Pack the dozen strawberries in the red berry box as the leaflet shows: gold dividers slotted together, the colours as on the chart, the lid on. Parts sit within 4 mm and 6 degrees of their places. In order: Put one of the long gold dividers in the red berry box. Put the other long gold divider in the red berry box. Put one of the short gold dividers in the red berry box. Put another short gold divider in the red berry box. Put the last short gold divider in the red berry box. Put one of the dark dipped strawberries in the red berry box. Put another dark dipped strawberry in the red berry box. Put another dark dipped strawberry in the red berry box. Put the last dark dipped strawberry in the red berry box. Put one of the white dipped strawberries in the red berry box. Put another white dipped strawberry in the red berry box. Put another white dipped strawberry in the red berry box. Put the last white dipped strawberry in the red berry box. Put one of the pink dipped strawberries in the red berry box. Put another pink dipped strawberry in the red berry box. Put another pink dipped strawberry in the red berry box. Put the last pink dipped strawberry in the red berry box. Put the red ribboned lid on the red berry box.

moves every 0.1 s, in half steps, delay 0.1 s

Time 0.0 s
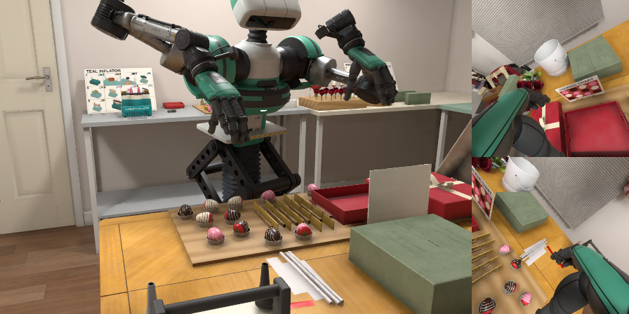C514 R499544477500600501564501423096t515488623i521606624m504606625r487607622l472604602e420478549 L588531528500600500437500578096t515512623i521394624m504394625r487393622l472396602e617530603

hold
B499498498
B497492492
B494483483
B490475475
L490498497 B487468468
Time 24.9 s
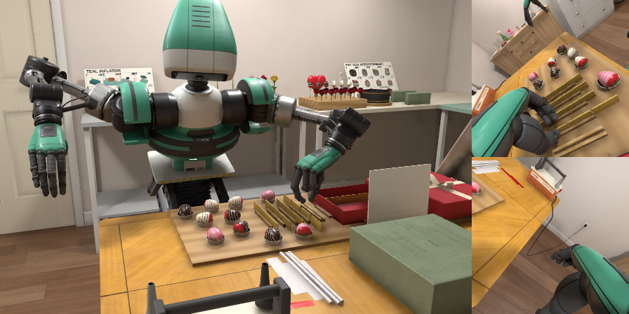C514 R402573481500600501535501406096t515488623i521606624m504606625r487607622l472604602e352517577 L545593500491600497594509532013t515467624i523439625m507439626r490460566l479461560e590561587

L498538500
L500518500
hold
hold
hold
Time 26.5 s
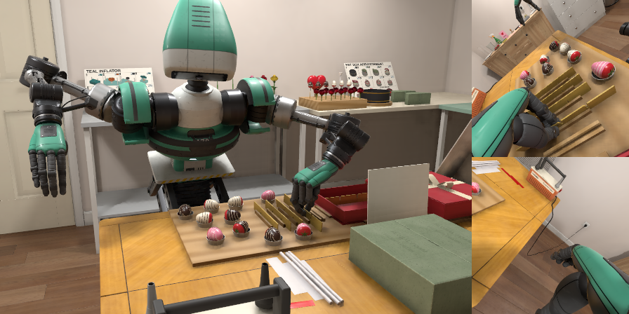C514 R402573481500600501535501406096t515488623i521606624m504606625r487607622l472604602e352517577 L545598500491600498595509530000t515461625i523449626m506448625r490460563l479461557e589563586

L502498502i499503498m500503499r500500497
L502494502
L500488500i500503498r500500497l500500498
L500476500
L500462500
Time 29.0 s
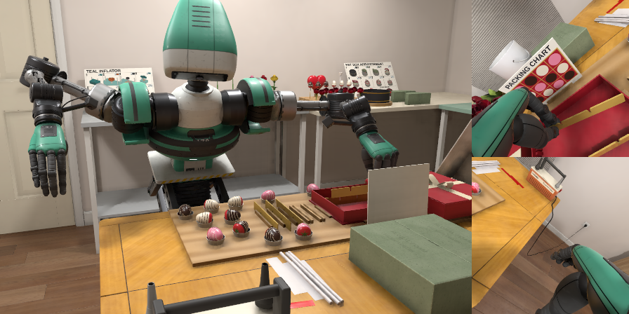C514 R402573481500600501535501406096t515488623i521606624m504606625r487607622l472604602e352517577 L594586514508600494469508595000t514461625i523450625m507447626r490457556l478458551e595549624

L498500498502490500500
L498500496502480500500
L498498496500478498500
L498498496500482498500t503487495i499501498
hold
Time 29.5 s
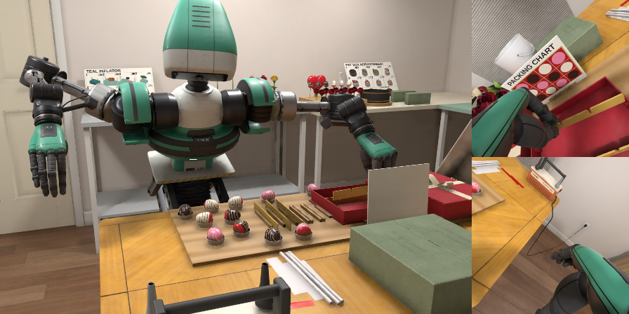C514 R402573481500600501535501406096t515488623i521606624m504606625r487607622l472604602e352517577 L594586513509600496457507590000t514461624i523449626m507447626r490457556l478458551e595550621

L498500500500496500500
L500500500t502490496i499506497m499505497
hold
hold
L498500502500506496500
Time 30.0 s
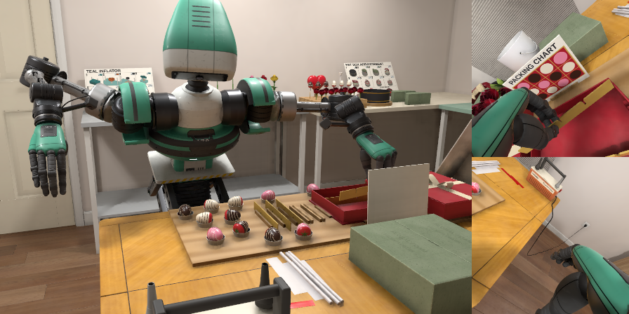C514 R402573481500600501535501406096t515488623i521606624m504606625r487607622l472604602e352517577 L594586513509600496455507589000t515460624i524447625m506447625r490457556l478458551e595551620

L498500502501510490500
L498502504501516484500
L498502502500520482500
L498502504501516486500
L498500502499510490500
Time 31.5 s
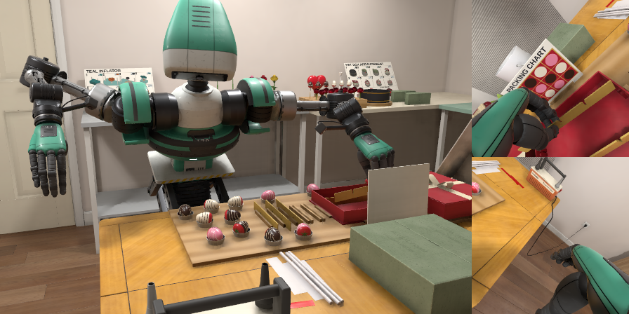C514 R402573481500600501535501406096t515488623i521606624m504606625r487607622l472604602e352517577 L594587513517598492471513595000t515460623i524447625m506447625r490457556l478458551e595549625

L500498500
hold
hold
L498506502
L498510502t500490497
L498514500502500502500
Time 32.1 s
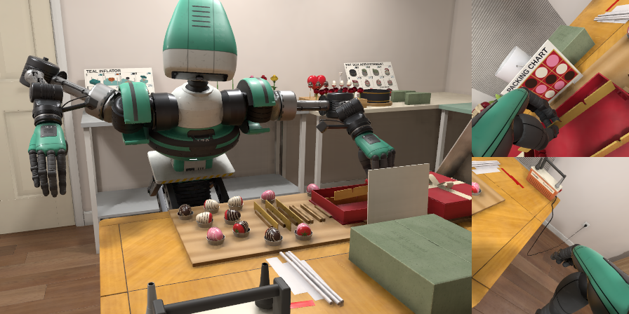C514 R402573481500600501535501406096t515488623i521606624m504606625r487607622l472604602e352517577 L594587514516598491472514595000t515460623i524447625m506447625r490457556l478458551e595549625

L500514500
L496514498500500500500
L494510499
L496510498498500502500
L500516500499500506500
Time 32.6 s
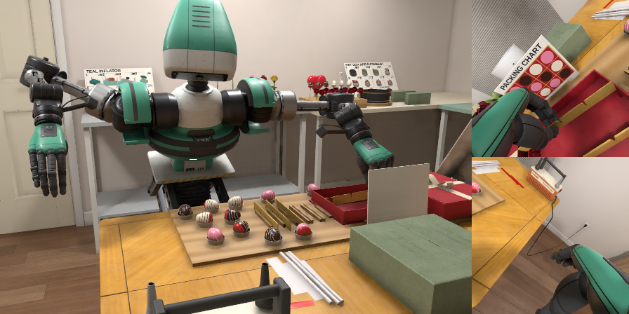C514 R402573481500600501535501406096t515488623i521606624m504606625r487607622l472604602e352517577 L593590513516598491472513595000t514460624i524447625m506447625r490457556l478458551e595550625

L502522502497500508500
L504526502497500508500
L502526502
L500526502
L500518502
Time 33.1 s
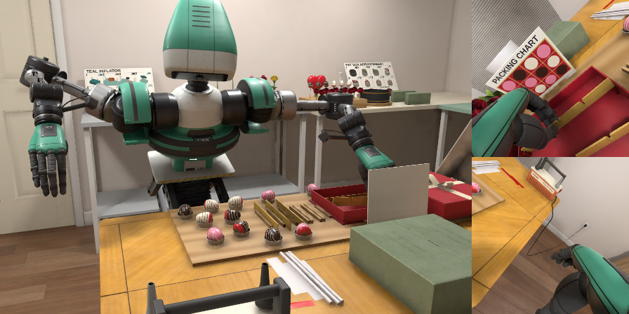C514 R402573481500600501535501406096t515488623i521606624m504606625r487607622l472604602e352517577 L593596513510599489471514595000t514460624i524448625m506447625r490457556l478458551e594550627

hold
hold
hold
hold
L502502500
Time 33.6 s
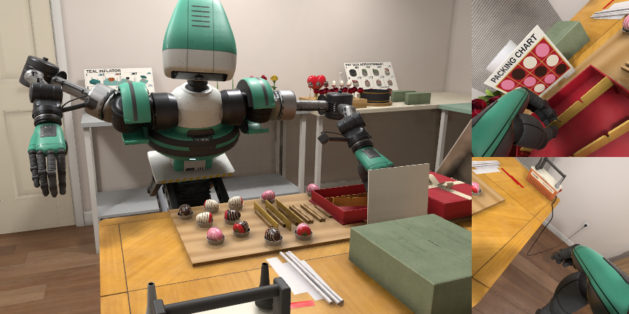C514 R402573481500600501535501406096t515488623i521606624m504606625r487607622l472604602e352517577 L593596513511599489471514595000t514459624i524447625m506447625r490457556l478458551e594550627

L502488500
L502472500
L500460500500500498500
L498462500503500488500
L496472500506498479500
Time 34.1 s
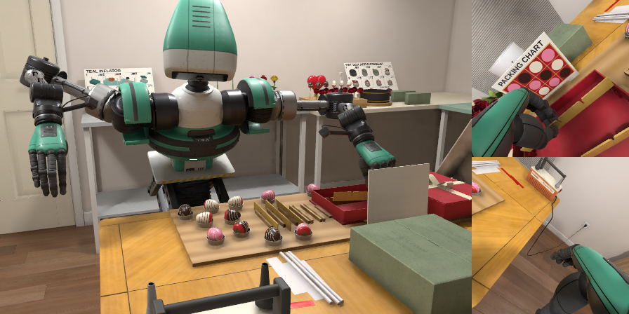C514 R402573481500600501535501406096t515488623i521606624m504606625r487607622l472604602e352517577 L594590513513599490471513595000t514460624i524447625m506447625r490457556l478458551e594549626

L498482498506498479500
L498490498503498484500
L500494500t502490497m499506498
hold
hold
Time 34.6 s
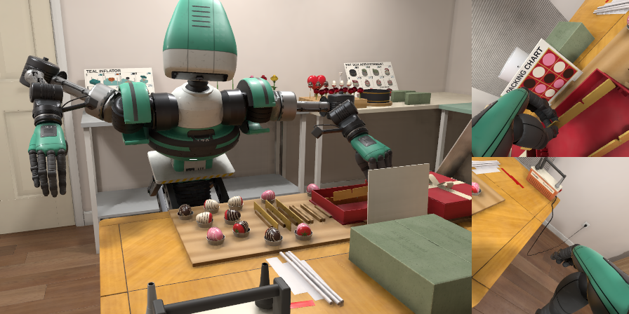C514 R402573481500600501535501406096t515488623i521606624m504606625r487607622l472604602e352517577 L594587513525597493471514595000t514460624i524447625m506447626r490457556l478458551e595550623

L500500500502500500500
hold
hold
hold
L498504498502500500500
L498508498504500500500e501496492
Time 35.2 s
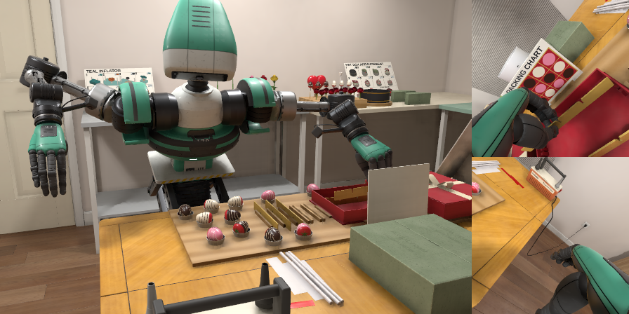C514 R402573481500600501535501406096t515488623i521606624m504606625r487607622l472604602e352517577 L594587513525597494471514595000t514460624i524447625m506447626r490457556l478458551e595551623

L498512498
L500512500
L498514500
L496512498
L496512498498500502500
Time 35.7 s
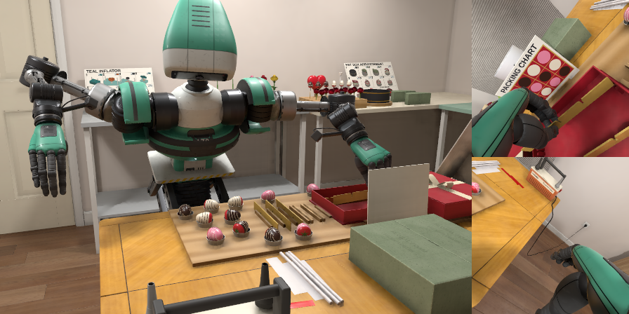C514 R402573481500600501535501406096t515488623i521606624m504606625r487607622l472604602e352517577 L593590513525597495471512595000t514460624i524447625m506447626r490457556l478458551e595550622

L500516500498500504500
L502522502499500506500
L502526502499500508500
L502528502
L500526500
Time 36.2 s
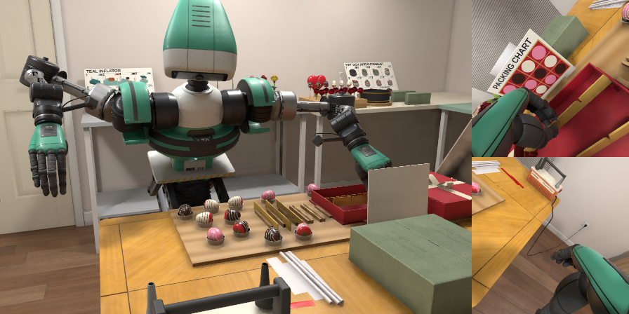C514 R402573481500600501535501406096t515488623i521606624m504606625r487607622l472604602e352517577 L593596513520598494471512595000t514460624i524447625m506447626r490457556l478458551e595551623

L500516500m500506496
hold
hold
L500504500
hold
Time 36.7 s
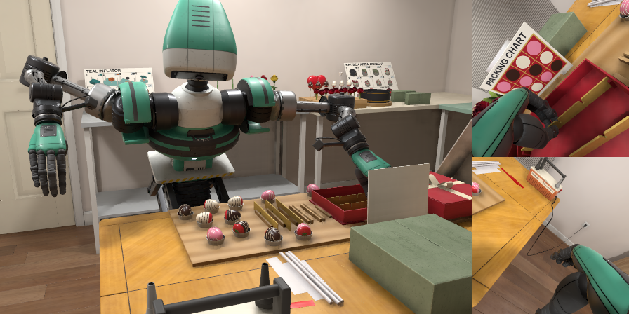C514 R402573481500600501535501406096t515488623i521606624m504606625r487607622l472604602e352516577 L593598513520598494471512595000t514460624i524448625m506447625r490457556l478458551e595551623

Lt501495498i499503499m500503498
L500502500t501500500i500500501m500500501
L500500500t500501500i500499500m500499500
Lt500502500i500498500m500498500
Lt500502500i500498499m500498499
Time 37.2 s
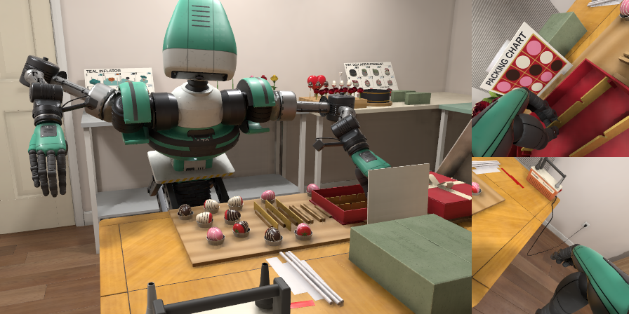C514 R402573481500600501535501406096t515488623i521606624m504606625r487607622l472604602e352517577 L593598513520598494471512595000t514461624i524446625m506446625r490457556l478458551e595551623

Lt500503500i500497500m500497500
L500490500t500505500i500494500m500494500r500502504l500500502
L500474500t501504500l500501503
L488456499498508500500t501503500i500496500r500502507l501502506
L468444497498526502500
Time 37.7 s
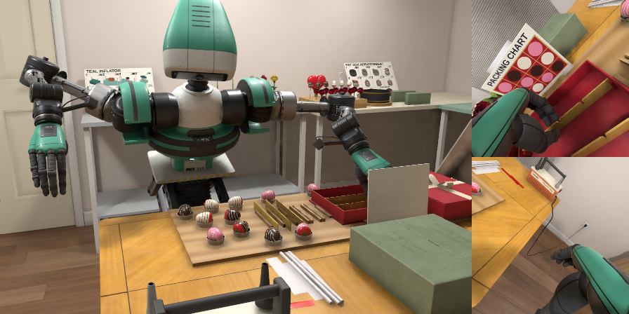C514 R402573481500600501535501406096t515488623i521606624m504606625r487607622l472604602e352517577 L593595513520598494471512595012t515467624i524440625m506440625r490459559l478459553e595551623

L447450492501544506500m500499500r500500504l500500503
L431470488501556506500r500500502l500500502
L423492486501562508500r500500502l500500502
L421502487503564508500
L420502485503566508500
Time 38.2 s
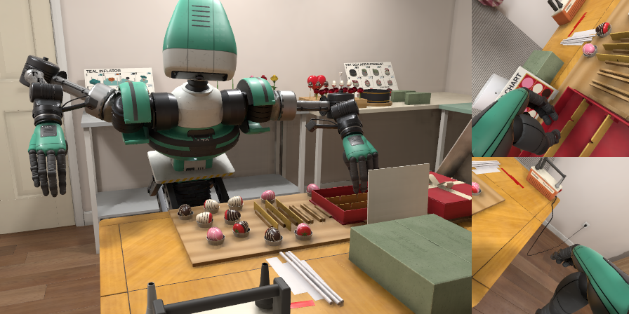C514 R402573481500600501535501406096t515488623i521606624m504606625r487607622l472604602e352517577 L577587510511599487513511599014t515467624i524439625m506438625r490459565l479460559e595550622

L420500485503566508500
L420500485505566508500e501516444
L418500485507564507500e501516436
L418500483506564505500
L418502483506564505500
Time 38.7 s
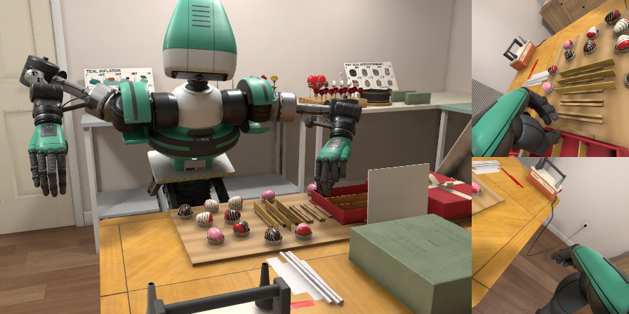C514 R402573481500600501535501406096t515488623i521606624m504606625r487607622l472604602e352517577 L556587507498599488564510576014t515467624i524439625m506438625r490459565l479460559e595555607

L420502483506564503500
L420506485506564503500
L433520488506554503500
L455544492504536502500
L478554496502518500500e488516479
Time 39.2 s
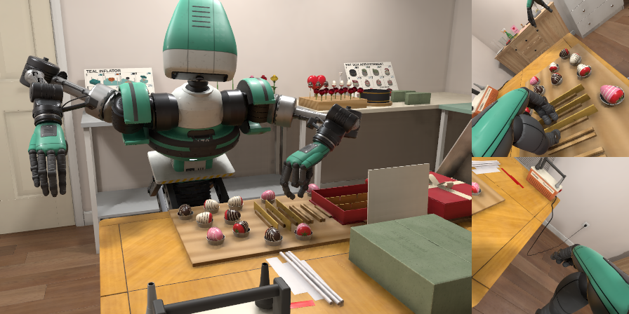C514 R402573481500600501535501406096t515488623i521606624m504606625r487607622l472604602e352517577 L537590503491600497593510535014t515467624i524439625m506438625r490459565l479460559e590561587

L492544501
L498526500
hold
L500502500
L500498500500500500500
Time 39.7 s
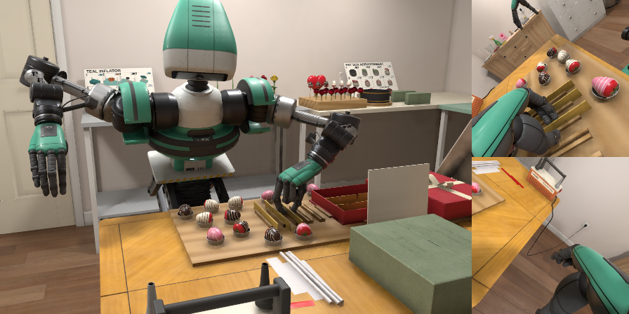C514 R402573481500600501535501406096t515488623i521606624m504606625r487607622l472604602e352517577 L536598503491600497595509530013t515467624i524439625m506439625r490459565l479460559e590563587

hold
Lt500498500i500502500m500502500
Lt500496500i500504500m500504500
L498498500i500504500m500504500
Lt500496500i500504500m500505500
L498498500t500496500i500504500m500505500
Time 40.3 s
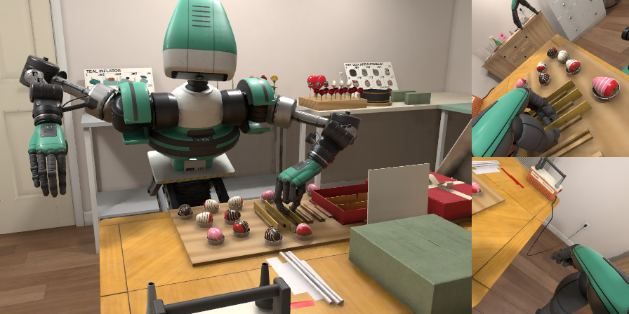C514 R402573481500600501535501406096t515488623i521606624m504606625r487607622l472604602e352517577 L535598503491600498595509530005t515463624i524443625m506443625r490459565l479460559e589562587

Li500505500m500505500
Lt500496500i500505500m500505500
Lt500499500i499500500m500501500
Lt501494498i499501499m499501499r500500499l500500499
L500500500t501489496i499503498m499503497r500500497l500500497
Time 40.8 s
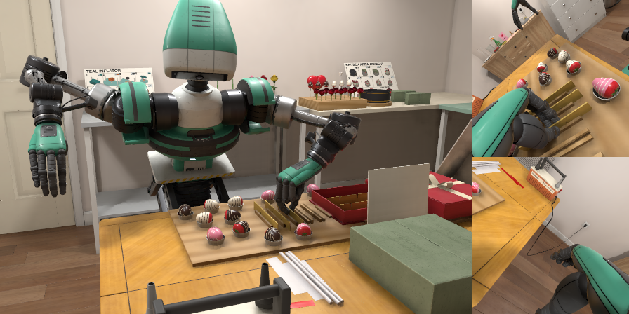C514 R402573481500600501535501406096t515488623i521606624m504606625r487607622l472604602e352517577 L535598503491600498595509530000t515461625i523446625m506447626r490459565l479460559e589562587

L500498500t501489496i499504498m499505497l501500497
L500490500t501489496i499505498m500506497r500500497
L498482500r500500497l501499498
L498462500l500500498
L506444501r500500497l500500498
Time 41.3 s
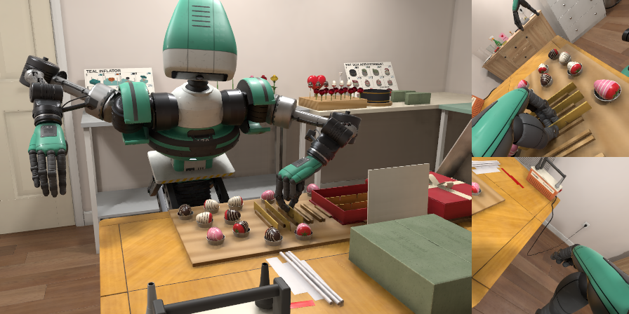C514 R402573481500600501535501406096t515488623i521606624m504606625r487607622l472604602e352517577 L535594503491600497595509530000t515460624i523447625m506447625r490459561l479460555e589561586

L541438515l500500498
L583444527498500500500r500499497l500499498
L618466540496500498500e523476560
L634486545496500498500e522480566
L640498546496500498500r499499499l500499499e515486563
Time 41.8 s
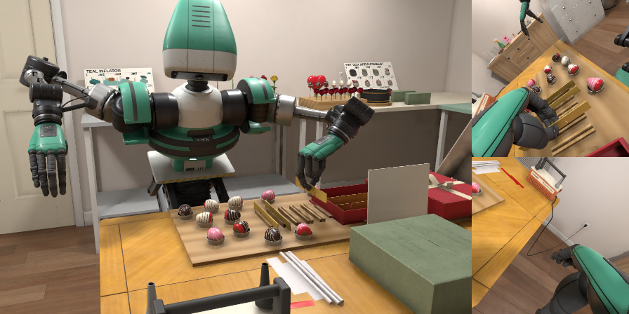C514 R402573481500600501535501406096t515488623i521606624m504606625r487607622l472604602e352517577 L556583510492600495595510530000t515460624i523447625m507447625r490459557l479459552e594556597

L640502546496500498500e510490551
L640500546496500496500e508488542
L636502547498500496500e504492528
L622504540e501494516
L601508534498500498500
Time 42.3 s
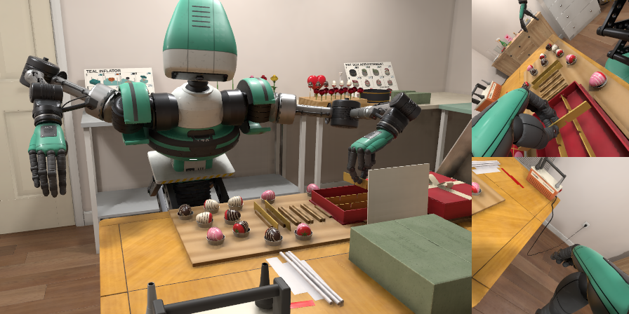C514 R402573481500600501535501406096t515488623i521606624m504606625r487607622l472604602e352517577 L591583520493599491595510530000t515460624i523447625m507447625r490458557l478458551e595554606

L566514523
L537516513
L514514505
hold
hold
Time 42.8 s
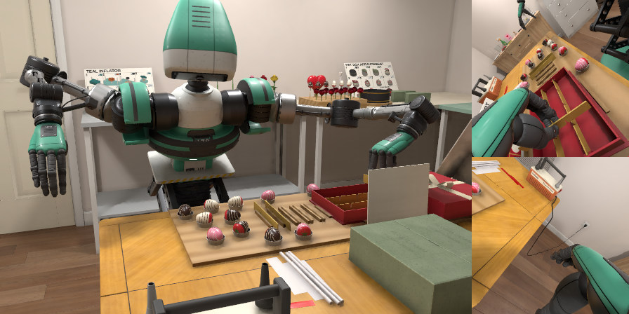C514 R402573481500600501535501406096t515488623i521606624m504606625r487607622l472604602e352517577 L600586524493599490595510530000t515460624i523447625m507447625r490458557l478458551e595554607

L498500500500500498500
hold
L500500500
L500500498500502502500
L500500498500506504500
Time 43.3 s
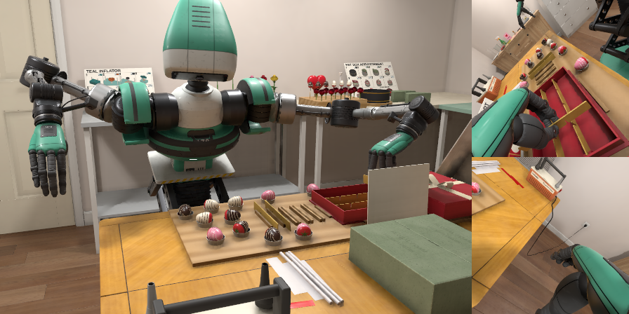C514 R402573481500600501535501406096t515488623i521606624m504606625r487607622l472604602e352517577 L600587524493599490595509529000t515460624i523447625m506447625r490458557l478458551e595554607

L498502498
L498504498
L498508500
L500510500
L500512502
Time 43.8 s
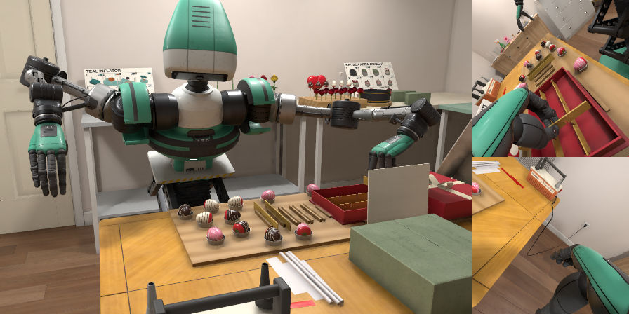C514 R402573481500600501535501406096t515488623i521606624m504606625r487607622l472604602e352517577 L600588523492599490596511527000t515460624i523447625m507447625r490458557l478458551e595555605

L498512504
L499512506502502502500
L500512502506500503500
L500518498508500503500
L500522496510500503500
